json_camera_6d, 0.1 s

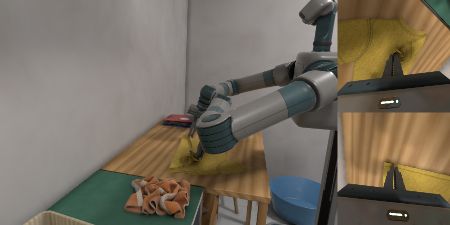R 126 126 1430, -33 89 32, 92 38 -12, 5. L 134 194 1131, -32 89 32, -92 -21 -33, 4. Base. Camera 1254, 1 -97 -24
{"right": {"position": [0.126, 0.126, 1.430], "rotation": [0.230, -0.254, 0.939, 0.917, 0.380, -0.122], "gripper": 0.005}, "left": {"position": [0.134, 0.194, 1.131], "rotation": [0.226, 0.400, -0.888, -0.921, -0.210, -0.329], "gripper": 0.004}, "base": [0.000, 0.000, 0.000]}

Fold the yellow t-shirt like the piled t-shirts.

{"right": {"position": [0.126, 0.130, 1.431], "rotation": [0.231, -0.257, 0.938, 0.910, 0.399, -0.114], "gripper": 0.007}, "left": {"position": [0.135, 0.204, 1.133], "rotation": [0.245, 0.418, -0.875, -0.910, -0.213, -0.357], "gripper": 0.006}, "base": [0.000, 0.000, 0.000]}
